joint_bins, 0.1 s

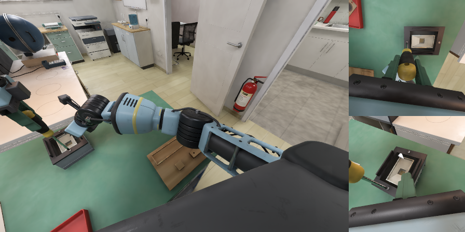R joints 92 -14 -72 59 -120 47 2, 560 275 118, 32 71 -63, 91 -41 -1, 0. L joints 149 47 -121 96 -66 86 149, 504 300 237, -1 0 -100, 95 31 -1, 33. Torso joints 446. Base. Head -18 47. Camera 167 -24 499, 65 -21 -73, -31 -95 0

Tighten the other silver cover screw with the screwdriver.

128 128 128 128 128 128 128 1 127 128 128 128 128 128 128 1 128 128 128 128 128 128
